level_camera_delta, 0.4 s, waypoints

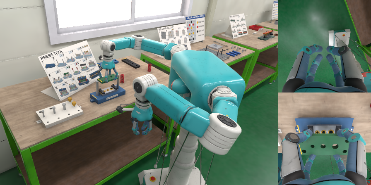R -154 663 1225, 0 100 0, 100 0 -8, 75, tips 0 -46 123, 46 0 123, 0 43 123, -42 0 123. L 47 587 655, -1 100 0, -79 -1 62, 19, tips 0 16 123, 16 0 123, 0 -16 123, -16 0 123. Base. Camera 801, 4 53 85, 100 -7 0

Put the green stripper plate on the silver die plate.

R500538500499499500485t500530492i455499483m502457482r542499482 L500500500500500500499t500499500i500500500m500500500r500500500 B500500500
